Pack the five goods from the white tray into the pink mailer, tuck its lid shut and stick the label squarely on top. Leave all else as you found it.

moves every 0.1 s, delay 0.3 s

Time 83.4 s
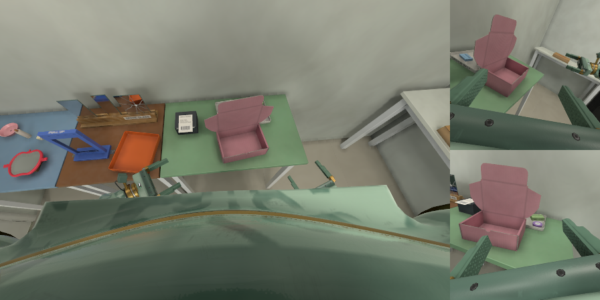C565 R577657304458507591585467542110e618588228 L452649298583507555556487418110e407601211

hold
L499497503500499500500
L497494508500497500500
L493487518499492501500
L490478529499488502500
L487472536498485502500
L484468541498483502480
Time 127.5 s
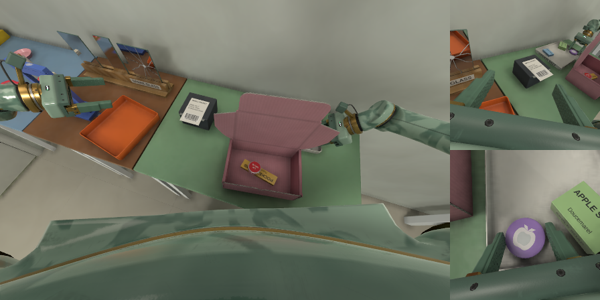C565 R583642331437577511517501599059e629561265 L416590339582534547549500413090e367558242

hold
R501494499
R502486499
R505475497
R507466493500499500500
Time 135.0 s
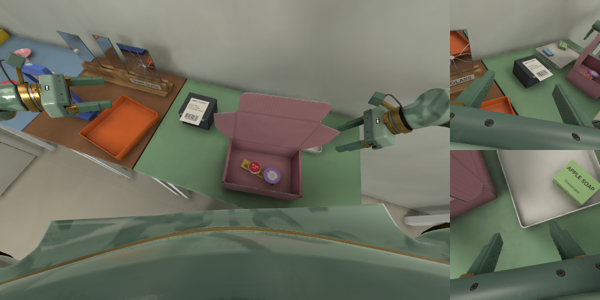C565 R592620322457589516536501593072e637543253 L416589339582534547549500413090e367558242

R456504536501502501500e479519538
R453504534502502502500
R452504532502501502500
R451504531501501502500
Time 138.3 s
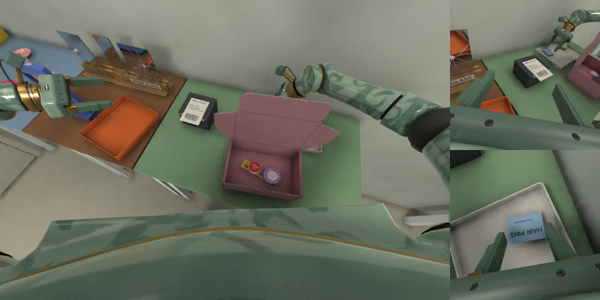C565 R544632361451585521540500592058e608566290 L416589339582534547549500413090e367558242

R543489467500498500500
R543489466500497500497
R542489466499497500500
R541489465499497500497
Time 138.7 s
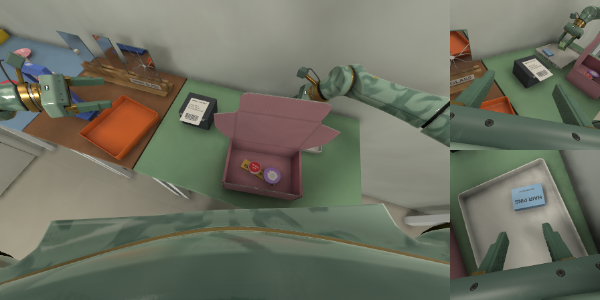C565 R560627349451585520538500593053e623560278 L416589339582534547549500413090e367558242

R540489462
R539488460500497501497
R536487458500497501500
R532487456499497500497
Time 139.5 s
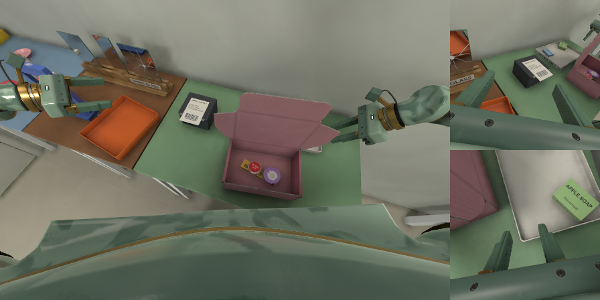C565 R592617316450585516531500595041e639537245 L416589339582534547549500413090e367558242

R488495467499497501500
R479498472500497500497e499491487
R467502477500497500500
R457504483499497500497
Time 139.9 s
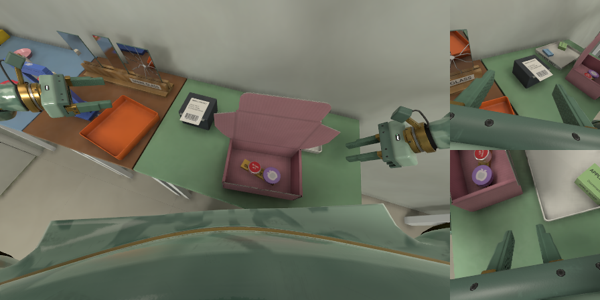C565 R592613299449585515527500596035e639525235 L416589339582534547549500413090e367558242

R450506489499497500500
R447507495500497500497
R446508499500497500500
R446510501500498500497
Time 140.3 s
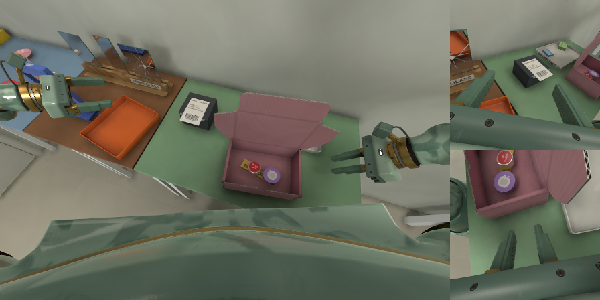C565 R574615291449585512523500597029e640528237 L416590339582534547549500413090e367558242

R450509503500498500500
R455508503500498500497
R468506503
R480504502500499500497
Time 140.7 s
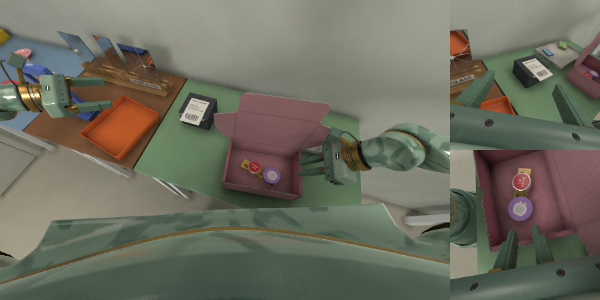C565 R551619291448585510519500598023e638545251 L416590339582534547549500413090e367558242

R491502501
R497500500500500500497
hold
R501500499500500500497
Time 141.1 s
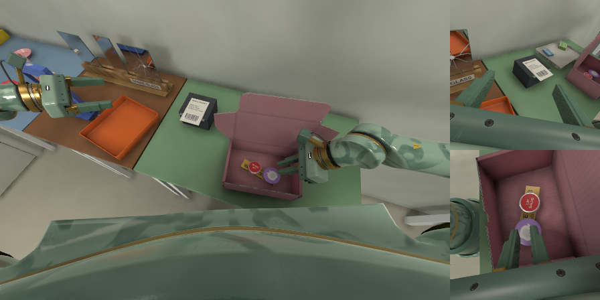C565 R541621292448585509517500599017e634555258 L416590339582534547549500413090e367558242

hold
R500500500500500500497
hold
R503499499500500500540
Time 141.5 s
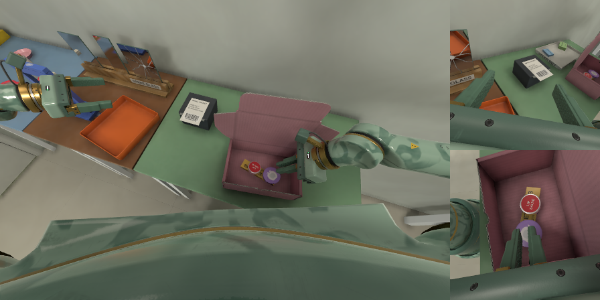C565 R541621292448585509517500599011e634555258 L416590339582534547549500413090e367558242

R509498498500501500540
R520497497500501500540
R533496495500502500539
R544494494500503501500
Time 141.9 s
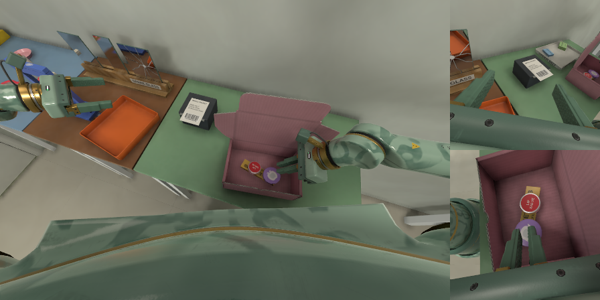C565 R543621292448585509518500598042e635554256 L416590339582534547549500413090e367558242

R551493495500503501500
R553493498500503501500
R554494501500503500500e501464472
R552495506500504500500e499476477
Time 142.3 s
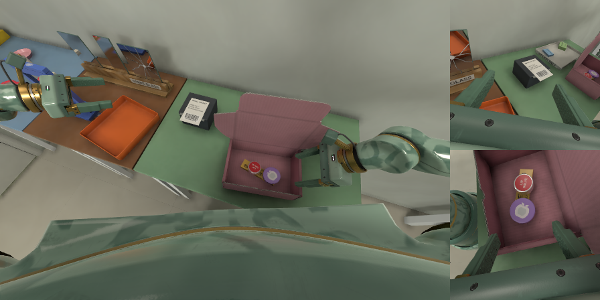C565 R561619290448584511521501598081e639537244 L416590339582534547549500413090e367558242

R548495512499504501500
R541497518499504501500
R531499524499503501500
R521501531499503501500
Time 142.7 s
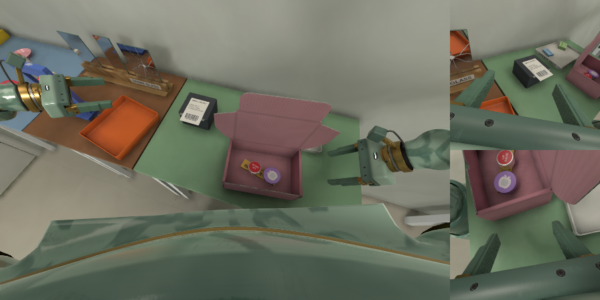C565 R583617293448584514527501596081e639526235 L416589339582534547549500413090e367558242

R512502538
R502504542500502500500
R492505547500503499500
R483506548500503499500
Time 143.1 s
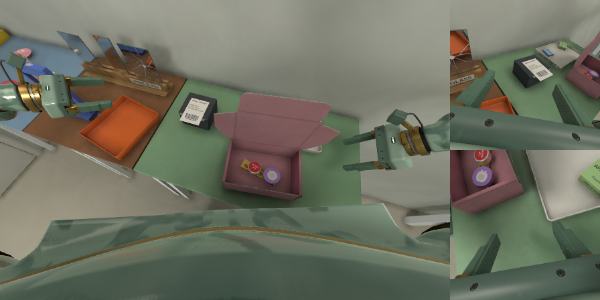C565 R594617306447584514531503595081e640531239 L416590339582534547549500413090e367558242

R475506547500503499500
R468506544501503499500
R463506542501503499500
R461506539
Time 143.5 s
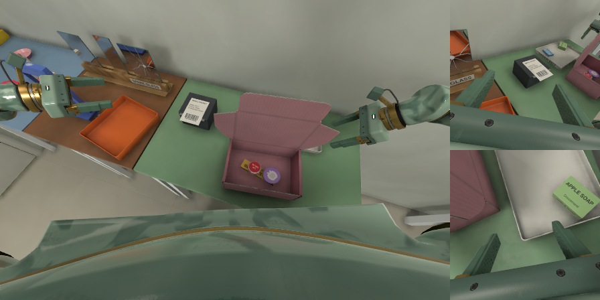C565 R587619326448584516535504594081e637545253 L416590339582534547549500413090e367558242

R458507537501502499500
R457507535502502499500e476517537
R456506533502502499500
R457505532501502499500
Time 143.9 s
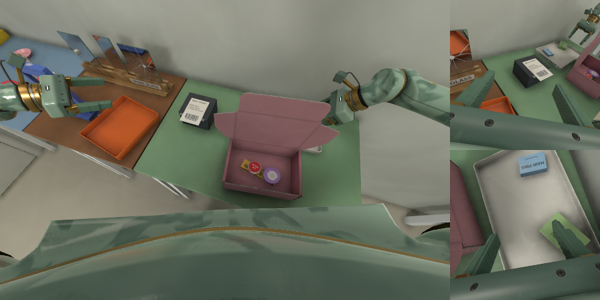C565 R571622343450585518537503593081e629556270 L416590339582534547549500413090e367558242

R459505530501502499500
R467504524
R477503516
R487502508501501500500
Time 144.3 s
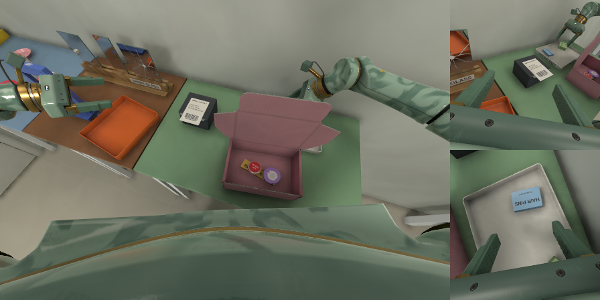C565 R553624357451585520540502592081e616562285 L416589339582534547549500413090e367558242

R495500503
hold
hold
hold
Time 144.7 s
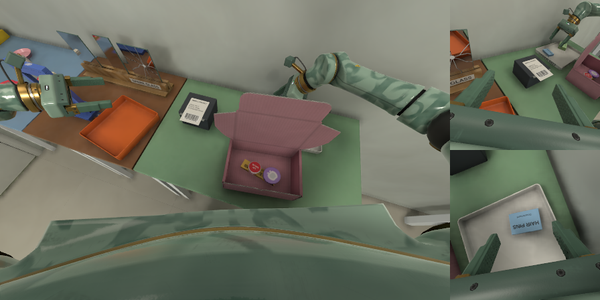C565 R546625362451585521541501591081e610564290 L416589339582534547549500413090e367558242

R497504501500500500497
R494510502500500500496
R489518503500501500500
R487524504
R488526503
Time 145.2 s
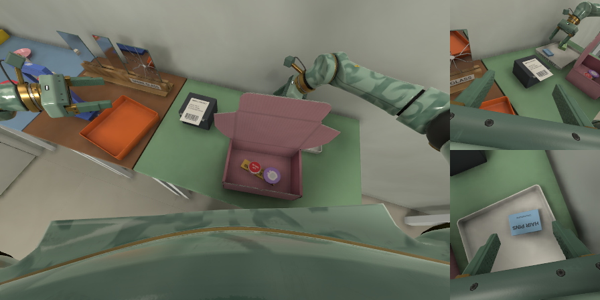C565 R545627362451585521541501591077e609565290 L416589339582534547549500413090e367558242

R491524503501501500500
R495519502
R498513501
R500507500
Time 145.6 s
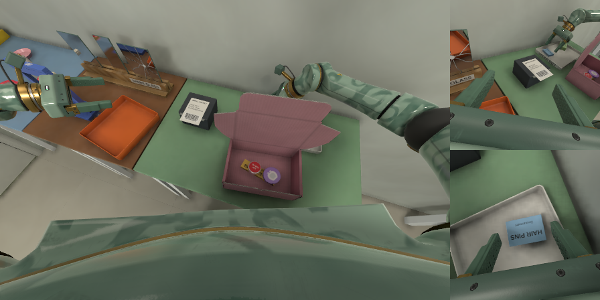C565 R540637364451585521542501591077e603570292 L416589339582534547549500413090e367558242

hold
hold
R500499499500500500497
hold
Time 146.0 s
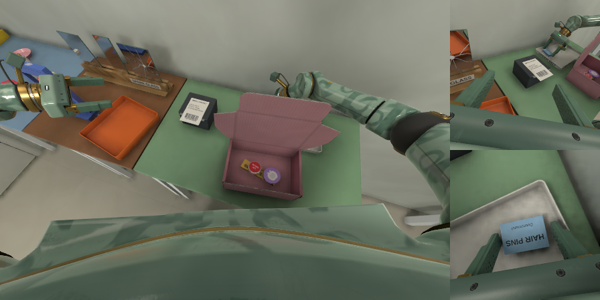C565 R539642364452585522542500591077e601572292 L416589339582534547549500413090e367558242

R500499500500500500497
hold
R500499500500500500497
hold
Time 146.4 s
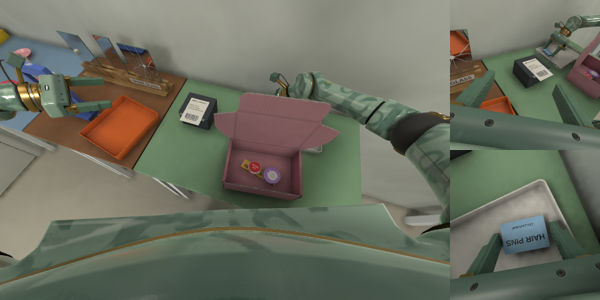C565 R539642364452585522542500591071e601572292 L416589339582534547549500413090e367558242

R500500499500500500497
hold
R500500499500500500497
hold
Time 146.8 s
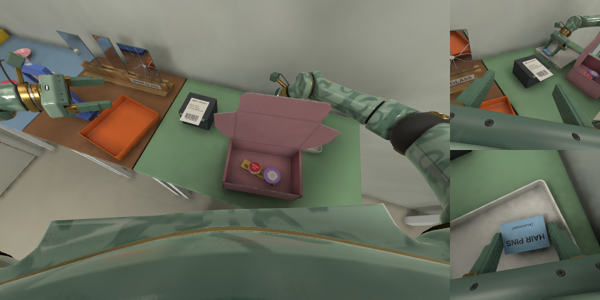C565 R539642364452585522542500591065e601572292 L416589339582534547549500413090e367558242

hold
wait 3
R501493500
R502486499
R506479496
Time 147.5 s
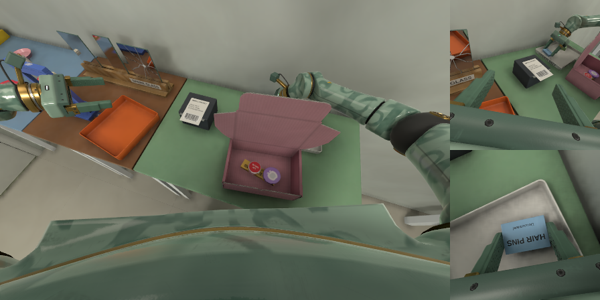C565 R539642364452585522542500591064e601572292 L416589339582534547549500413090e367558242

R511476492500499500500
R517478487
R524483481500498500500
R533488475501497500500
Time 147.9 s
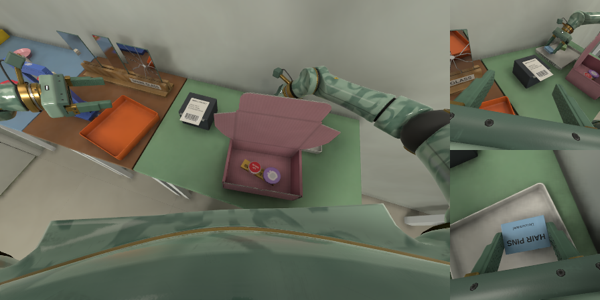C565 R542634362452585522542500591064e606568291 L416589339582534547549500413090e367558242

R539489470501497501500
R542489467501497501500
R543490466500496501500
R542489466500496500500
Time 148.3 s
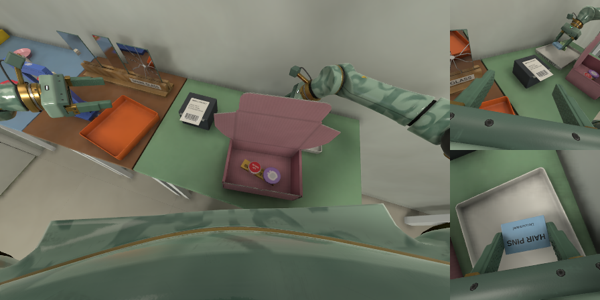C565 R555628352451584522539499592064e619563280 L416589339582534547549500413090e367558242

R542489466500497500500
R540489463500497500500
R539488461500497501500
R536488459500497500500
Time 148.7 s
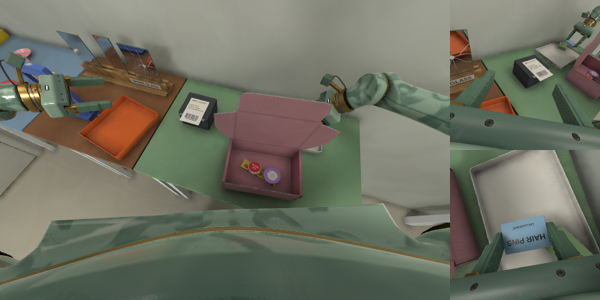C565 R573624338450584520535498594064e632554265 L416589339582534547549500413090e367558242

R533488457
R527488454499498500500
R520488453498498499500
R510490456498499499500
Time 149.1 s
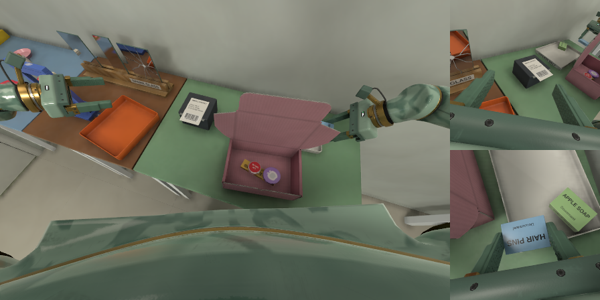C565 R589619320449584519532498595064e639540249 L416589339582534547549500413090e367558242

R500492462498500499500
R489495468498500499500
R479498474
R467501478499499500500
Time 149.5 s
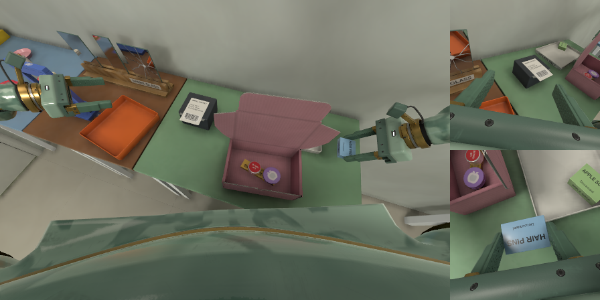C565 R594614302451585516531499595064e639526236 L416589339582534547549500413090e367558242

R457504482499499500500e501508506
R450506488499499500500e502520515
R446507493500498500500e502530522
R446509497500498501500
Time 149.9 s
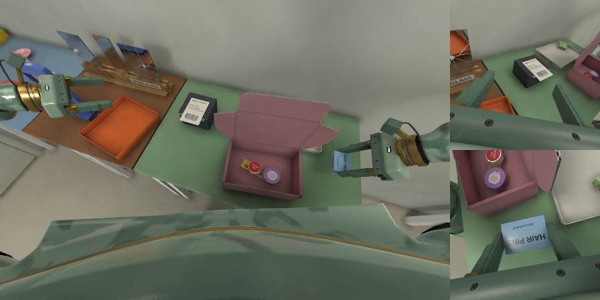C565 R580615292451586515530501595064e639524235 L416589339582534547549500413090e367558242

R447509501
R450508502501499501500
R455507502
R468506502501499500500
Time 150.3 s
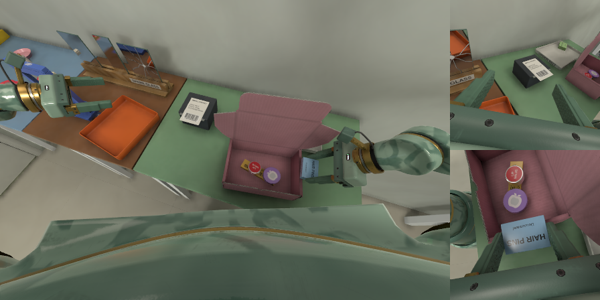C565 R557618290450585513527501596064e639540246 L416589339582534547549500413090e367558242

R481503501
R491501500
hold
hold
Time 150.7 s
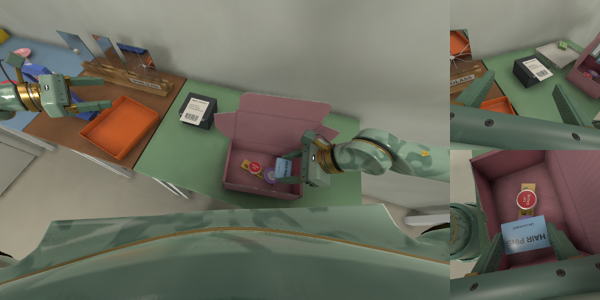C565 R542621291449585514526500597064e635555255 L416589339582534547549500413090e367558242

hold
R501504499
R500509499
R500517499
R500524499
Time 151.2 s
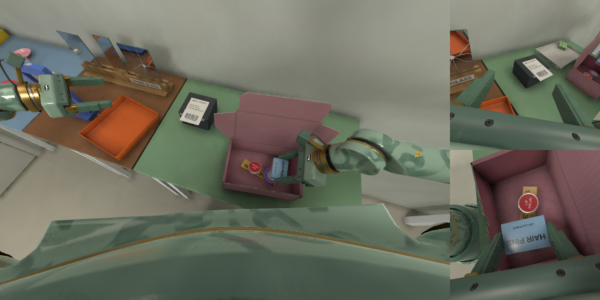C565 R542621291449585514526500597064e634556256 L416589339582534547549500413090e367558242

R500526499e496510502
R501523499
R501517500
R500510499500500500510
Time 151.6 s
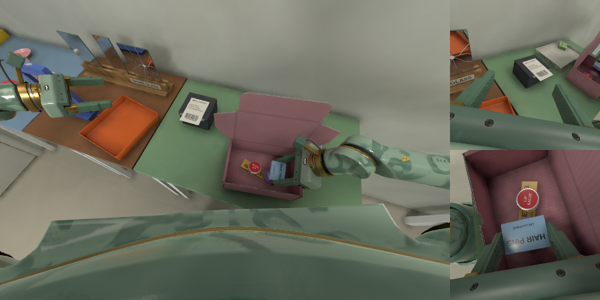C565 R541629291449585513526500597064e633560256 L416589339582534547549500413090e367558242

R500504499
hold
R500499500
hold
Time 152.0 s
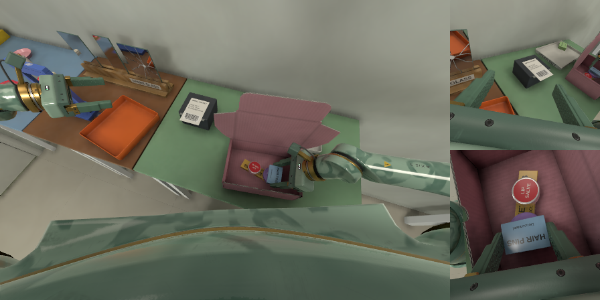C565 R542636291449585513526500597074e632562256 L416589339582534547549500413090e367558242

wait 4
R500493500
R501485500
R504476499
R509471498500499500500
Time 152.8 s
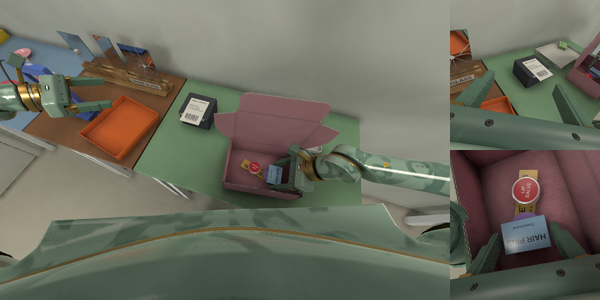C565 R542635291449585514526500597074e632562256 L416589339582534547549500413090e367558242

R516473498499498499500
R523479497499498499500
R533487496499498498500
R542494495499497498497
